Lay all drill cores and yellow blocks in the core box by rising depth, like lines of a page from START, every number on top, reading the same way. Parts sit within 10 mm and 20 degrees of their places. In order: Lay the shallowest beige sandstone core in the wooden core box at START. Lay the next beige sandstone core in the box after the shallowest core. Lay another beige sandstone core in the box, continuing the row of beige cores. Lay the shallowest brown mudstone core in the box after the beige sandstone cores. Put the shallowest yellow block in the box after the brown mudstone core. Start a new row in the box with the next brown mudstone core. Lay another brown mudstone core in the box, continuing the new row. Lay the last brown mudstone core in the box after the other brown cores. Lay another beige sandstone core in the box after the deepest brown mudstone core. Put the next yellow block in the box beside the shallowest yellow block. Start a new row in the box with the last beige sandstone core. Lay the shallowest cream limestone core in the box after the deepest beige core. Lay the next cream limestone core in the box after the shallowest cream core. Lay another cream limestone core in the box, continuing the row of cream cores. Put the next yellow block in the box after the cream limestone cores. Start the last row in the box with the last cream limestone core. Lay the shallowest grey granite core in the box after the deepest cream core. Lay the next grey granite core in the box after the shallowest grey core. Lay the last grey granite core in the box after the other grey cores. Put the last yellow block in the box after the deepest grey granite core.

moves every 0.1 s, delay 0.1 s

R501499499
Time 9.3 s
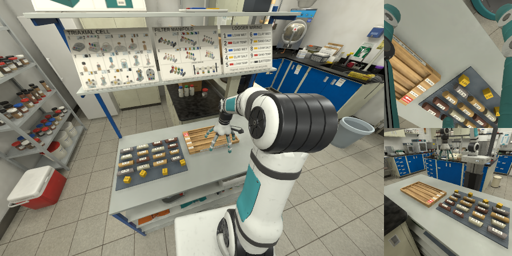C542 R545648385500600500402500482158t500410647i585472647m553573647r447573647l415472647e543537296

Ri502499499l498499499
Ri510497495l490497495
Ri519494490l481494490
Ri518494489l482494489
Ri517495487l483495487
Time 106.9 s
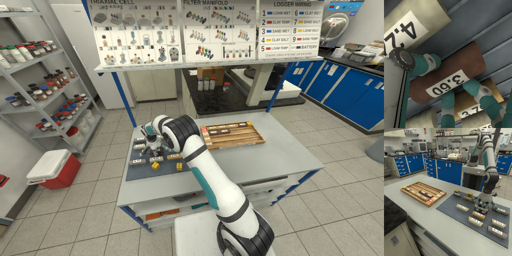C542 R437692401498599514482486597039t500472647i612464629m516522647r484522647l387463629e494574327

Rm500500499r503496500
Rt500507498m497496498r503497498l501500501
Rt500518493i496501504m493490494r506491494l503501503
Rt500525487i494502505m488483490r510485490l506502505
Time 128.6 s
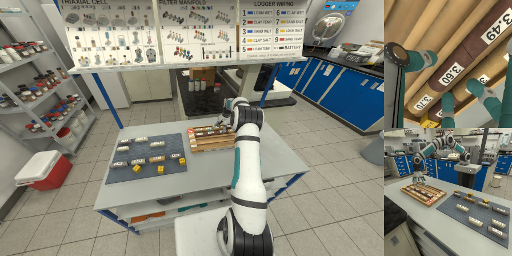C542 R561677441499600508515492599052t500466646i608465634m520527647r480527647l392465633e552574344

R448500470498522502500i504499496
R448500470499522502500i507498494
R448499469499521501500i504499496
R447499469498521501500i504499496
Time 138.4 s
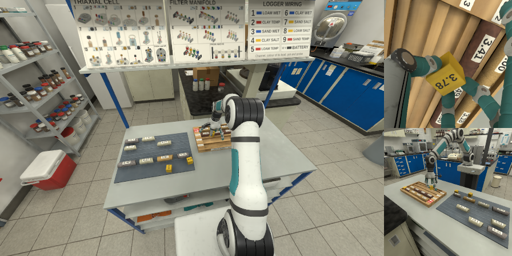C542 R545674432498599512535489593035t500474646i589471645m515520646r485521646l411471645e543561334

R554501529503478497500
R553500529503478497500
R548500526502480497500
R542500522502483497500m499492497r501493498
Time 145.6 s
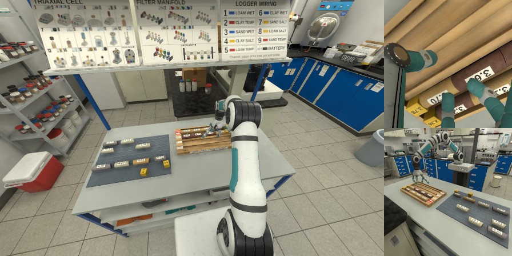C542 R547677429500600502484498599052t500466647i612463630m520528647r480528647l387463629e544565338

R451501463
R451501463
R452502463500500501500
R452502463501500501500
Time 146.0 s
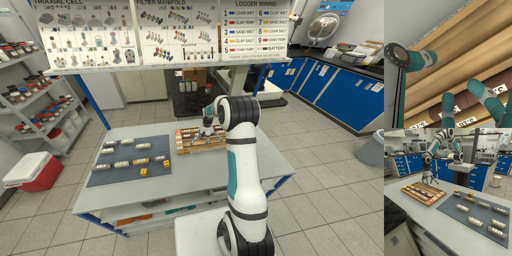C542 R525678413500600504483496599052t500466647i613464629m520528647r480528647l388463630e535556329

R454502464
R458502467
R466503474
R477503482500499501500
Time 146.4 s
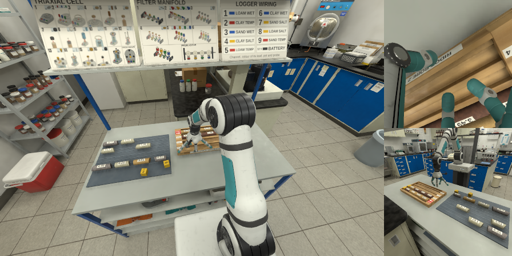C542 R504680398500600505483495598052t500466647i613464629m520528647r480528647l388463630e527550321

R487502489
hold
hold
hold
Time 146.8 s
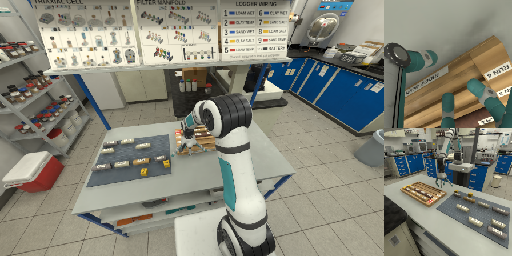C542 R497681393499600505483495598052t500466647i613464629m520528647r480528647l388463630e524550319

R501499499
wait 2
R502499499
hold
R502499499
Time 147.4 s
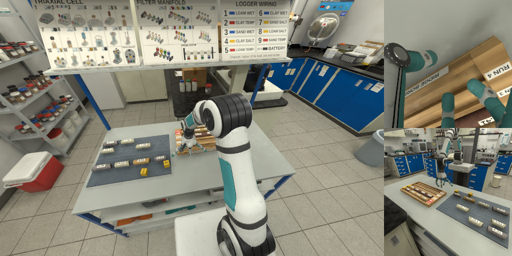C542 R497681393499600505483495598052t500466647i613464629m520528647r480528647l388463630e524550319

hold
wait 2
B500505500
B500514500
B500524500
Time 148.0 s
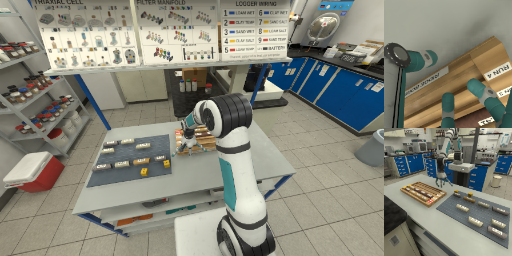C542 R496681393499600505483495598052t500466647i613464629m520528647r480528647l388463630e524550319

B501533500
B501542500
B501550500
B501555499
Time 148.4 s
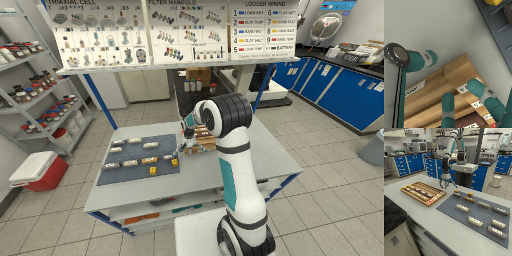C542 R497681393499600505483495598052t500466647i613464629m520528647r480528647l388463630e526550319

B501559499
B501561500
B501561500
B501560500
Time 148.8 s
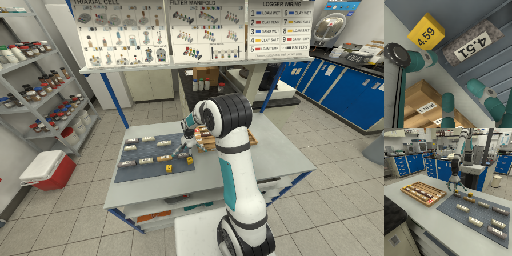C542 R497681393499600505483495598052t500466647i613464629m520528647r480528647l388463630e527550319

B501557500
B501552500
B501545500
B500537500
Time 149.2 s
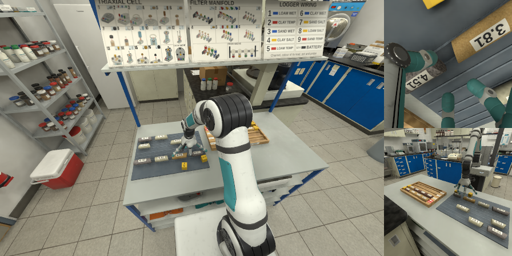C542 R498681393499600505483495598052t500466647i613464629m520528647r480528647l388463630e527549319

B500528500
B500519500
B500509500
hold
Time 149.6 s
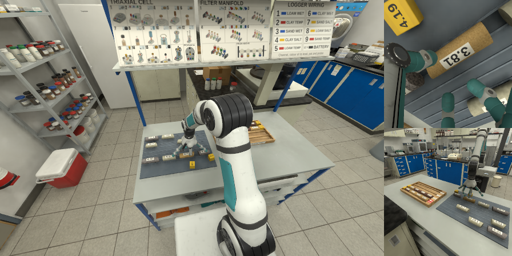C542 R498681393499600505483495598052t500466647i613464629m520528647r480528647l388463630e526549319

hold
hold
hold
hold
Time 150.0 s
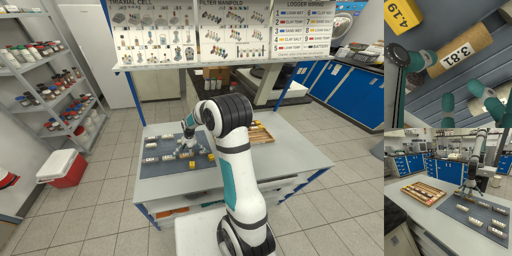C542 R497681393499600505483495598052t500466647i613464629m520528647r480528647l388463630e524550319

hold
hold
R499506499
R496513498
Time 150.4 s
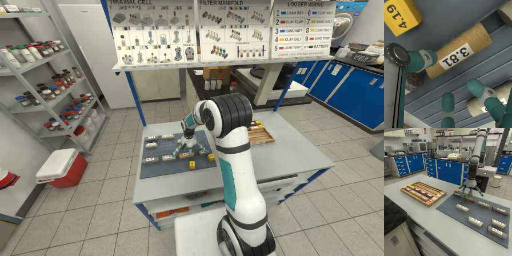C542 R497681393499600505483495598052t500466647i613464629m520528647r480528647l388463630e524550319

R496518499
R499520500t500501500m499499500r501499500
R501519500t500504499i499500501m498497499r502497499
R501514500t500501500i500499500m499499500r501499500
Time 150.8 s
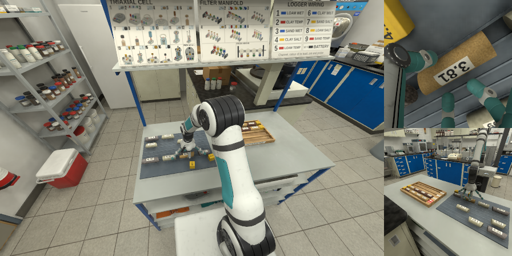C542 R496690393499600505483495598051t500466647i613464629m520527647r480527647l388463630e522553323

R501507500i501500500
hold
hold
Rt500502500m499499500r501499500
Rt500505500m497496500r503496500
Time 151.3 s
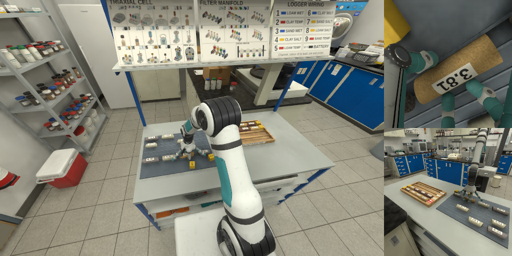C542 R495693393499600505483495598049t500467647i612464630m519526647r481527647l388463630e521555325

Rt500505500
Rt500505500m497496500r503496500
Rt500499500m497496500r503496500
Rt500499500m497496500r503496500
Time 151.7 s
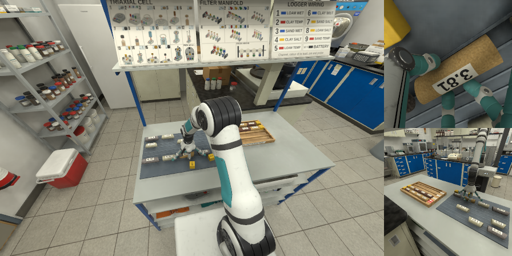C542 R495693393499600505483495598040t500472647i612464630m516523647r484523647l388463630e521555325

Rm500499500r503495500
Rt500507497i501500499m498497498r502497498
Rt500516493i498500502m493490494r506491494l502501502
Rt500524488i495501504m489484490r510485490l505502505
Rt500525487i493502506m489482489r511482489l507503506
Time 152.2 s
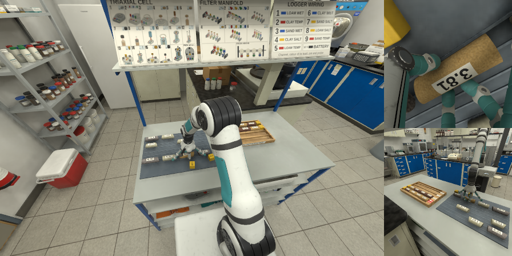C542 R495693393499600505483495598035t500472646i611464631m514520646r486520646l388463630e521555325

Ri494502505l507502506
Ri494502505l506502505
Ri495502504r509483490l506502505
Rm491483490
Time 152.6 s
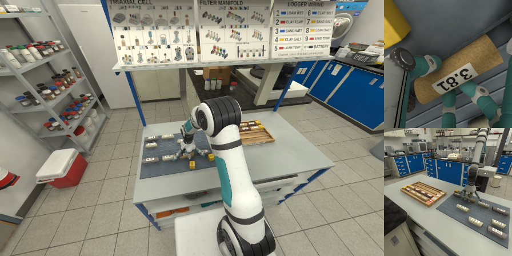C542 R495693393499600505483495598032t500473646i604466637m512519645r488519646l395466637e521555325

R501497499
R501490499
R501481498i499500501m492482490r508482490
R502467498
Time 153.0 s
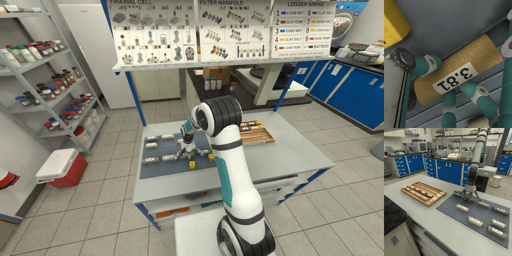C542 R496691393499600505483495598032t500473646i601468640m512519645r488520646l400468640e521554324

R506458499
R521464508
R538477518
R548489525m493482490r506481490
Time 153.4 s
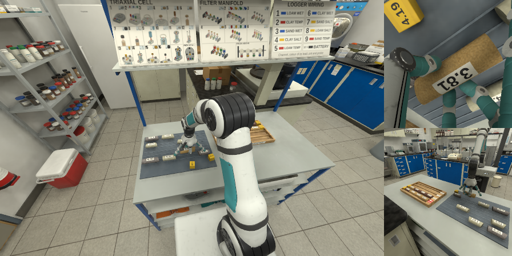C542 R499676394499600505482494598032t500473646i600468640m512519645r488519646l400468640e526548318

R551497527500501500500
R552501526
R552500526
R552500526
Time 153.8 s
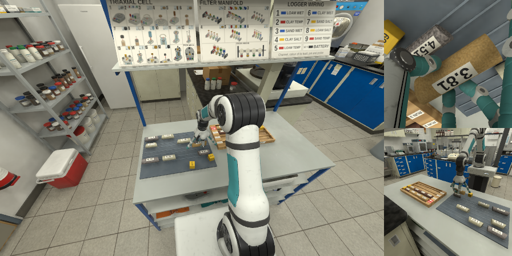C542 R521675406499600505483495598032t500473646i600468640m512519645r488519646l400468640e534550322

R552500526
R552501526
R552501526t500524486m494481490r506481490
R552500527
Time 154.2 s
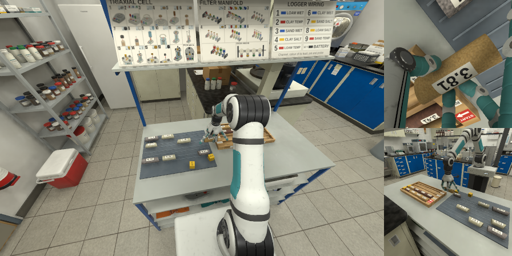C542 R544675417499600505483495598032t500473646i600468640m512519645r488519646l400468640e543556330

R552500527
R551501526
R550501526
R546501523
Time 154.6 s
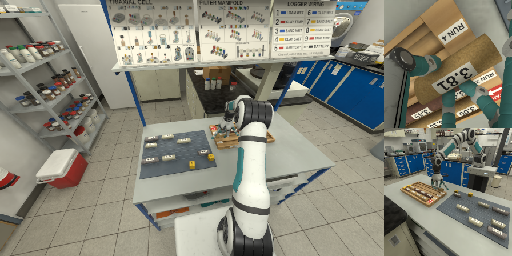C542 R566676429499600505483495598032t500473646i600468640m512519645r488519646l400468640e553565338

R539503519m495481490r505480490
R528503514
R518503509
R508501503
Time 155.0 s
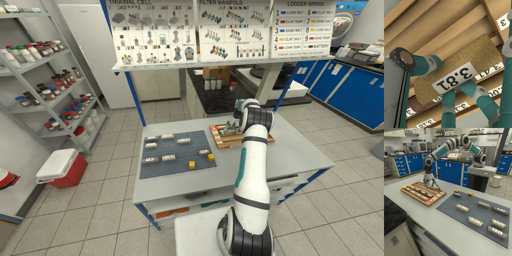C542 R584678438499600504483495598032t500473646i600468640m512519645r487519646l400468640e561577344

R502499500
hold
R499498499
Rt500525486m496481491r504480490
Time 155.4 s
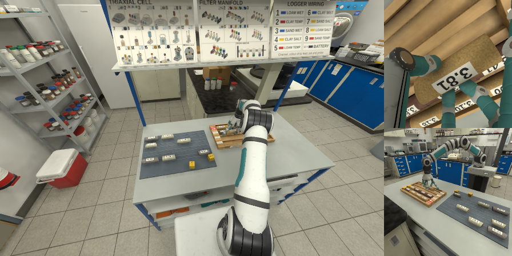C542 R586679440499600505483495598032t500473646i600468640m512519645r487519645l400468640e562579345

hold
R499498499
R498498499
hold
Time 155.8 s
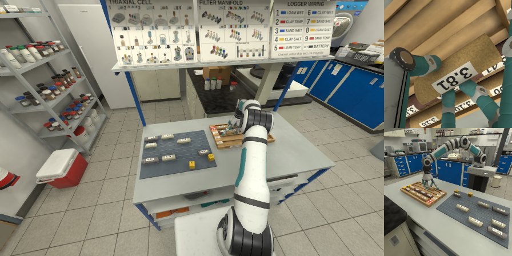C542 R586679440499600505483495598032t500473646i600468640m512519646r487519645l400468640e562578345

hold
hold
R503504499500501500500
R506510500499501500500m497481491r503480490
R507516500
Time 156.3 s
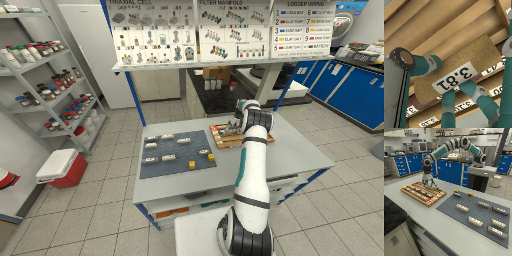C542 R586680440499600505484495599032t500473646i600468640m512519646r487519645l400468640e562579345

R506519500499500500500
R503519499
R501515499
R500510499
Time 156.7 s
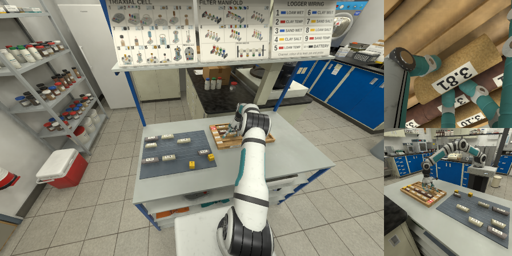C542 R588688440499600503484497599032t500473646i600468640m512519646r487519645l400468640e563585348

R500506498
Rm498481491r503481491
R500499499
hold
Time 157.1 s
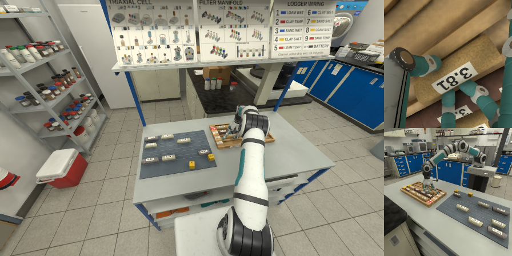C542 R588692440499600503484497599032t500473646i600468640m513519646r487519646l400468640e564587348

hold
Rt500513494m498491496r503491496
Rt500499500m500499500r500499500
Rm501500500r499500500
R499498499m501501500r499500500
R499497499t500500499r499501500
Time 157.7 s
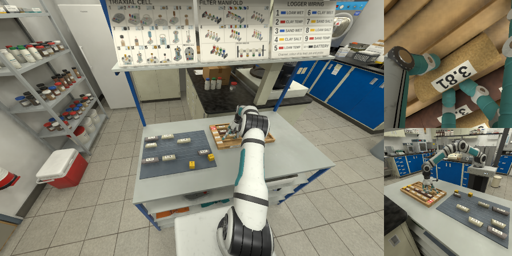C542 R588692440499600503484497599035t500471647i600468640m513520646r487520646l400468640e564587348

R500495499t500500499m501501500
R500489498t500496500m503503500r497503500
R499481498
R492470499t500498500i506498495m504504500r496504500l494498495
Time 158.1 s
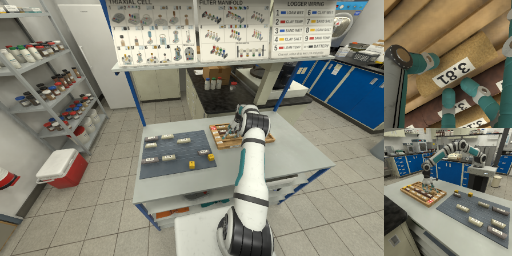C542 R588689440499600503484496599040t500469646i600468640m515522646r485522646l400468640e564586348

R481465499i507498495
R463475498t500498500i508497494m504505500r496504500l493498494
R448490497i508497493m503504501l492497493
R441499498500499500500l493498494
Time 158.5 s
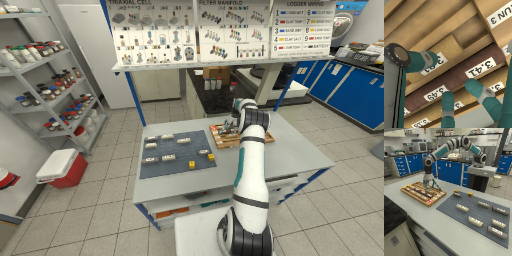C542 R576678440499600504484496599049t500466646i607465634m519526646r481526646l394466635e559578345

R440500498l495498496
R440500498i504499496
R441500497r500501500
R441500497
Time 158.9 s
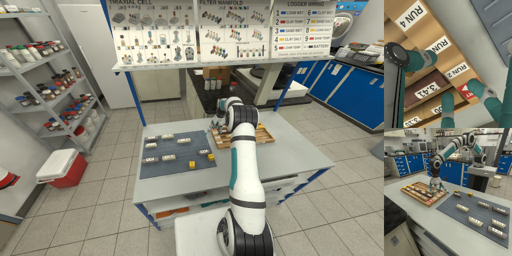C542 R550678440500600504484496599052t500465646i609464633m520528647r480527646l387463629e547573344

R441499498
R442500498501500501500
R442500498
R441500498
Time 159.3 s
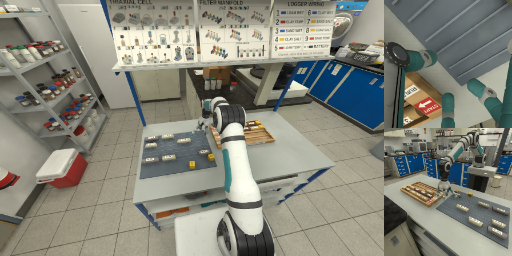C542 R524678439499600504484496599053t500465646i609465633m520528647r480528646l387463629e536573344

R441500498
R442501497
R442500497
R442500498
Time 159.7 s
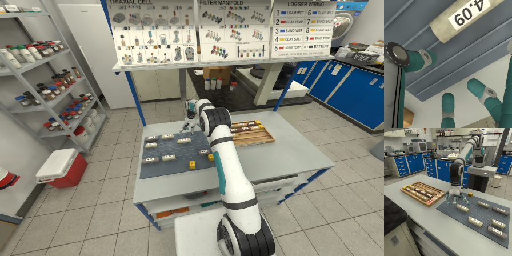C542 R498679438499600504484496599053t500465646i609465633m520528647r480528646l387463629e524577344

R442500498
R442500498501499500500
R444500498
R449502498
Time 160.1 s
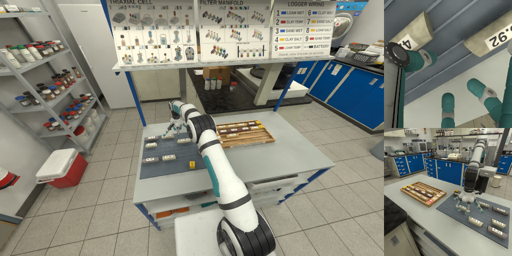C542 R471679438500600505483495598053t500465646i609465633m520528647r480528646l387463629e512585345

R456504498
R468505498
R480504498
R492502499
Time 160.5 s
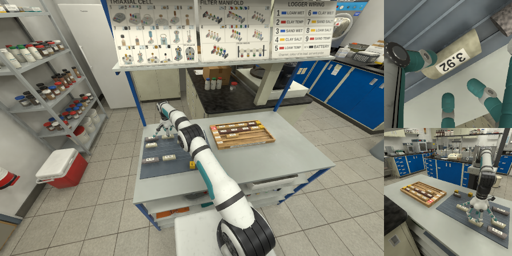C542 R454681438500600505483495598053t500465646i609465633m520528647r480528646l387463629e502599346

hold
R501499499
hold
R501500499
R502505499
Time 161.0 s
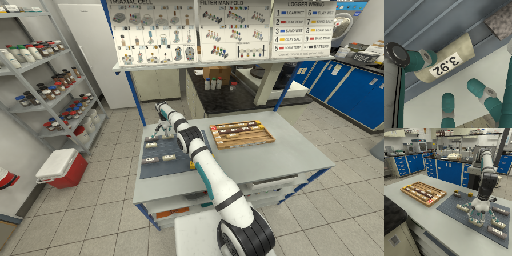C542 R452682438500600505483495598053t500465646i609465633m520528647r480528646l387463629e501603346

R503510499
R503515500
R502517500t500501500m499499500r500499500
R501516500t500502499m498498499
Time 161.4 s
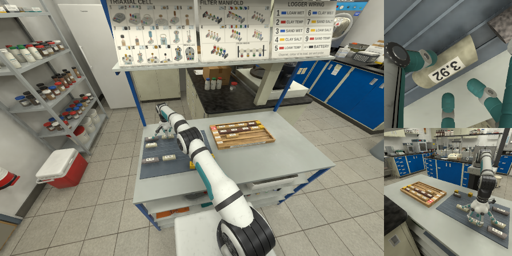C542 R452686438499600505483495598053t500465646i609465633m520528647r480528646l387463629e501605347

R501512500t500507497i502499498m496494497r504495498l502501502
R502506499t500499500i504499496m500499500r500501500l500500499
Rt500503499i503499497m498497499r502497499l501500501
R501498498t500508498i499500500m496494498r504494498l504501504
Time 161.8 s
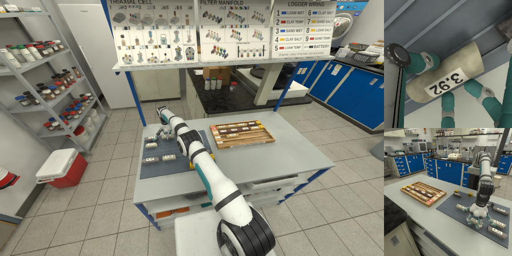C542 R453693439500600505483495598045t500469645i609465633m518524645r482525645l389464631e501609347

Rt500498501i504499496m500501501r499501501l499500499
Rt500495502m500500502r500500502
Rm503503502r501499502
hold
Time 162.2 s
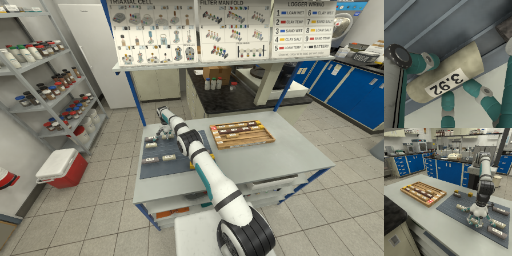C542 R452692439499600505483495598044t500468646i608465634m517523646r482525646l389464631e501609347

Rm501502500r503496500
Rr503496500
Rr503496500
Rt500501500m499499500r501498499
